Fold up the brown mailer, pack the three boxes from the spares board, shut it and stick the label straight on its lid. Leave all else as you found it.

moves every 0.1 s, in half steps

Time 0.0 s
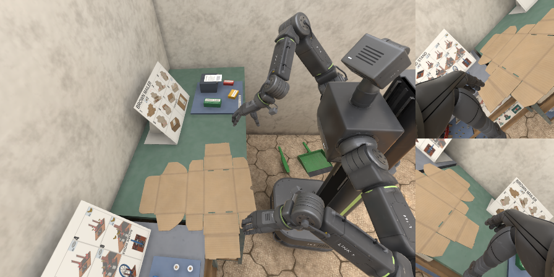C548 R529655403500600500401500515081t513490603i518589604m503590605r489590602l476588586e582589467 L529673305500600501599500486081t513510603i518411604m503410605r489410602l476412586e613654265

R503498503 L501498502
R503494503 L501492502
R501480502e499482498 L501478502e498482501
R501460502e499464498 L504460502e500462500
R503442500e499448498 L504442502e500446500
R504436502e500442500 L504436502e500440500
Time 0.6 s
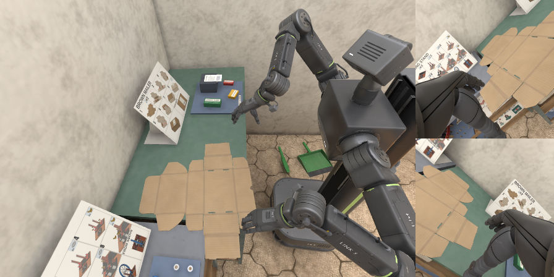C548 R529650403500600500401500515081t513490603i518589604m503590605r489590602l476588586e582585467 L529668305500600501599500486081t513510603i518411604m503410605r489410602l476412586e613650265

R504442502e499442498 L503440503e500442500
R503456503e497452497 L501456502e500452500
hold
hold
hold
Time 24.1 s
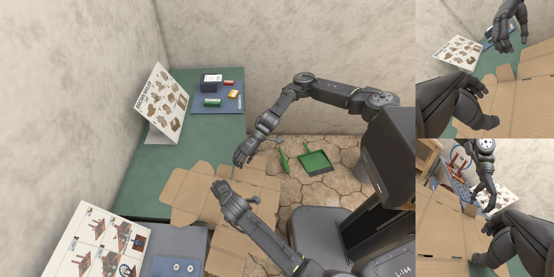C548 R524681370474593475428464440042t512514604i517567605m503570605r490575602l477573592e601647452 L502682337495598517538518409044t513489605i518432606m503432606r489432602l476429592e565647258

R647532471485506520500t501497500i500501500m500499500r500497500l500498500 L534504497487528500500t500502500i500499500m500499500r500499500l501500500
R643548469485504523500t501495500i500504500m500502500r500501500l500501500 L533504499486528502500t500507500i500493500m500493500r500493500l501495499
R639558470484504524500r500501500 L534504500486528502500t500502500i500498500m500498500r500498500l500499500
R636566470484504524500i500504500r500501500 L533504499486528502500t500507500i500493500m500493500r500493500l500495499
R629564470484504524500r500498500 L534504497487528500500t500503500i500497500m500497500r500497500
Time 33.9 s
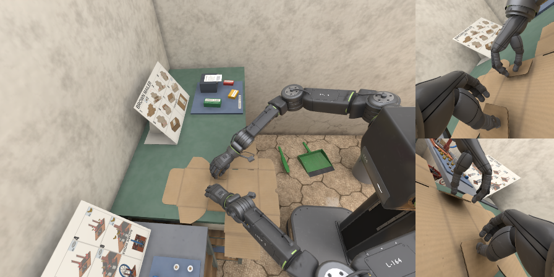C548 R496704372470594481422465448012t513532602i517556605m503556605r490557603l477559592e585651435 L493698345478594524563533430037t513491606i518441605m503441605r489441602l477439592e564649262

Rt501470503 L509394477494526484500t500505499i500495500m500495500r500495500l500495500
Rt501468502 L515406477495530481500t500502499i500495500m500494500r500494500l500494500
Rt501466502 L521430482493530485500t500490500i500499500m500497500
Rt501465501 L527454488491530489500t500494500i500494500m500494500r500494500l500494500
Rt501465501 L529476494489530493500
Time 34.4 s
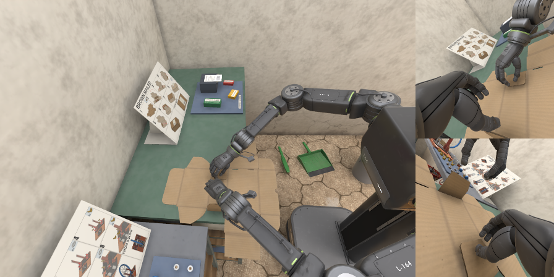C548 R496703371470594481422465448016t512528603i517556605m504556605r490557603l477559592e585651435 L496682340492597522551523417044t513491605i518435605m503434605r489433602l477431592e564641259

Rt502464501 L530490496487528497500i500493500m500495500r500496500l500496500
Rt502464500 L530498498489528499500t500502500i500495500m500496500r500496500l500497500
Rt502464500 L531502500487528500500i500497500r500498500
L531504500487526500500t500504500i500496500m500495500r500496500l501498500
Rt503467500 L531506500487526500500t500502500i500498500m500498500r500498500l500499500
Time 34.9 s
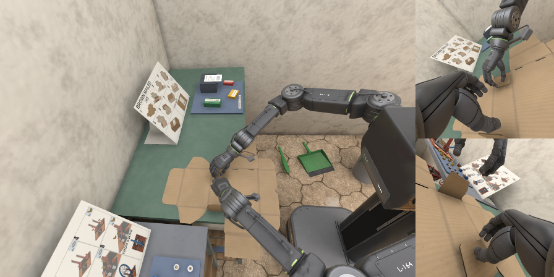C548 R496703371470594481422465448020t512524604i517556605m504556605r490557603l477559592e585650435 L502681339495599515535516408053t513493605i518428605m503428605r489428602l477426592e564641259

Rt503468500 L531506500487526500500t500505500i500495500m500495500r500495500l500495499
L531506500487528500500t500503500i500498500m500498500r500498500l500498499
Rt503469500 L533504501487528500500t500506500i500494500m500494500r500494500l500495498
Rt503470500 L533504501487528500500t500503500i500498500m500498500r500498500l500497499
Rt503471500 L533504501487526500500t500506500i500494500m500494500r500494500l500494498
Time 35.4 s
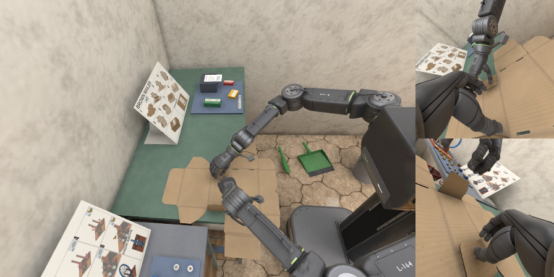C548 R496703371470594481422465448020t513524604i517556605m504556605r490557603l477559592e585650435 L508683339497600508518508402064t513499605i518422605m503422605r489422603l477422591e564641260

L533504501487526500500t500503500i500497500m500497500r500497500e498488504
Rt504472500 L531506500487526500500t500507500i500493500m500492500r500492500l499493497
L531512500487526500500i500495500
L527540501490522501500i500496500
L523572499493518501500
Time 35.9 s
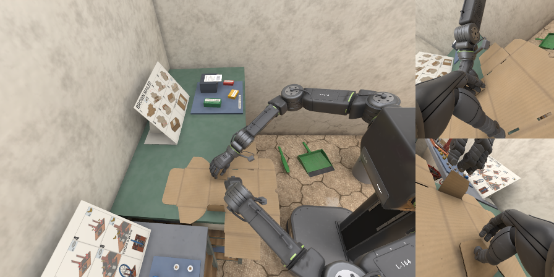C548 R496703372470594481422465448020t513524603i517556605m504556605r490557603l477559592e585651435 L514686338497600501502501400080t513506604i518414605m503414606r489414603l476415587e563640260

Rt503473501 L516600500494512499500
R504512502t501480502r500502500l500501500e499498496 L510612499
R503484503500496497500t501504499i500492497m500497498 L504604499
R502448506500492497500t502513497i500488496m500495497 L502584499
R503416510501486494500t501509499i500493498m500497499r500501500l500501500 L503556500
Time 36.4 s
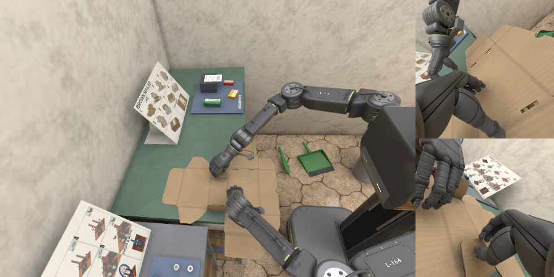C548 R496700372472594481423466446009t514529601i517548602m504553603r490559603l477560592e585648435 L515705338497600499498499400080t513507604i518414605m503414606r489414603l476415587e564649262

R507394515499482490500t499498501i500506501m500504501r500503500l500503500
R517396517501476486500t498485503i500516503m500510502r500505500l500505500
R528406518502474483500t498488503i500510502m500505501r500500499l500501500
R553428510498478488500t499488502i500510502m500508501r500504500l500504500
R582448504496486495500t500496500i500503500m500502500r500501500l500501500 Lm502500501
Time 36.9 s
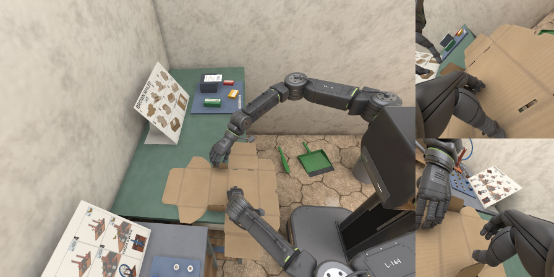C548 R501683375482596478428472436031t513518605i518561605m503562605r489562602l477564592e586638439 L515706338497600500498500400080t513507604i518414605m503414605r489414603l476415587e564651263

R611470493493496504500t500492500i500508500m500507500r500507500l500506500e561468569
R632486486491504511500t500499500i500501500m500501500r500501500l500501500e570472574
R645496480489506515500t500494500i500506500m500506500r500505500l500505500e580494574 Le498502507
R651502475487508516500t500495500i500504500m500505500r500504500l500505500
R652512472486508517500
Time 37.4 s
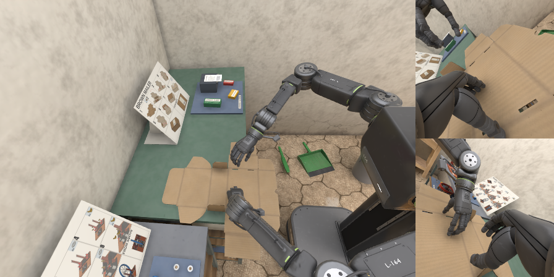C548 R525681372474593475429464440045t512511604i518568605m503569605r489568602l476571592e599636452 L515706338496600500498500400080t513507604i518414605m503414605r489414603l476415587e564651262

R649526472485508520500t500498500i500501500m500501500r500501500l500501500 Lm502500501
R643540472482510523500t500496500i500504500m500504500r500505500l500503500
R637550471484510524500t500496500r500504500
R632558471482512525500
R623564470484512524500l501501500
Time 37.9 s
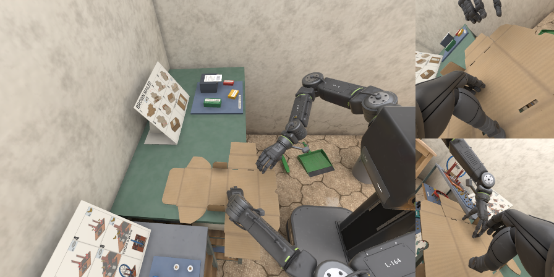C548 R550689367459586469432448448054t512506604i518572605m503573605r489573602l476575592e616654459 L515706338496600500498500400080t513507604i518414605m503414605r489414603l476415587e564651263

R595570467487514519500e563598489
R563570466490512513500e538586476
R532554473
R514532483498506504500
Lm502500501
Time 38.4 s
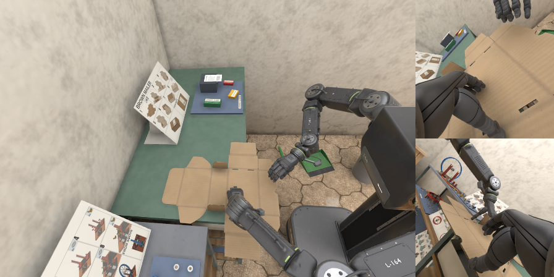C548 R560699362451581467433441455055t512506604i518573605m503573605r489573602l477575592e624668456 L515706338496600500499500400080t513507604i518414605m503414605r489414603l476415587e564651263

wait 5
R500500500
R498502501 Lm502499502
hold
hold
R500500500
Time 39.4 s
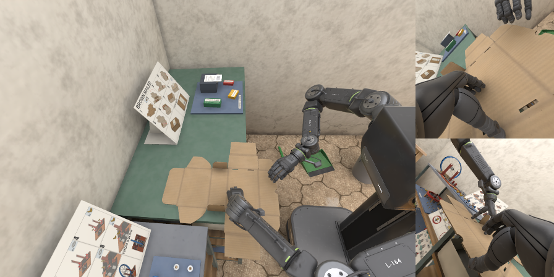C548 R560700361450581468433441455055t512506604i518573605m503573605r489573602l477575592e624669456 L515706338496600500499500400080t513507604i518414605m503414606r489414603l476415587e564651262

hold
Lm503499500
hold
R497512500 L504512499
R493532501499498498500 L507516499m502499500
R484542503 L510518499
R473532505
